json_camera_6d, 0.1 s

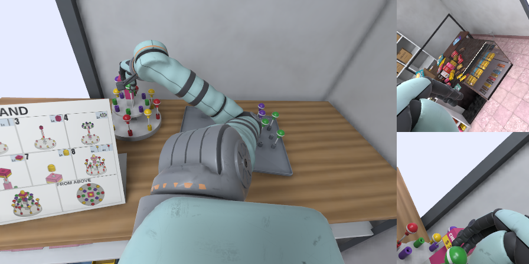R -215 -147 609, -29 48 83, -54 -80 27, 20, tips 13 23 104, 20 54 105, 5 56 105. L -413 288 -193, -9 72 69, 99 13 0, 81, tips 13 10 103, 18 -89 104, 3 -90 105. Base. Head -85 44. Camera 564, 9 -72 -69
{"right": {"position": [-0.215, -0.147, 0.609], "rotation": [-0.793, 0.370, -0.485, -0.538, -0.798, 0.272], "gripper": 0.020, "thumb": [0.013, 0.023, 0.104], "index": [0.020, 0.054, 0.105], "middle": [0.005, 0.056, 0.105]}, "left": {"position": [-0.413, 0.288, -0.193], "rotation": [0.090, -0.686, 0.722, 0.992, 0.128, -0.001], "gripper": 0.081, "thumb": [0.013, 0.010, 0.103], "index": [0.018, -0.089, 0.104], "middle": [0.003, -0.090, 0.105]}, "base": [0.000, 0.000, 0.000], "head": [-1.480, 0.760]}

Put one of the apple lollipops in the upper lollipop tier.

{"right": {"position": [-0.263, -0.166, 0.611], "rotation": [-0.792, 0.366, -0.489, -0.536, -0.800, 0.270], "gripper": 0.005, "thumb": [0.014, 0.033, 0.102], "index": [0.019, 0.049, 0.104], "middle": [0.005, 0.050, 0.103]}, "left": {"position": [-0.413, 0.288, -0.193], "rotation": [0.090, -0.686, 0.722, 0.992, 0.128, -0.002], "gripper": 0.081, "thumb": [0.013, 0.010, 0.103], "index": [0.018, -0.089, 0.104], "middle": [0.003, -0.090, 0.105]}, "base": [0.000, 0.000, 0.000], "head": [-1.480, 0.760]}
